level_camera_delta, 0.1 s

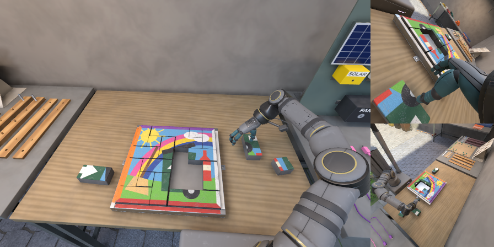R 239 586 475, -1 100 0, -98 0 -20, 70, tips 13 -2 105, 18 81 106, 3 80 106. Base. Camera 669, 0 71 70, 100 0 0

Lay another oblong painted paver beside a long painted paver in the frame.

R551506514500522499499t500500500i500500500m500501500 B500500500
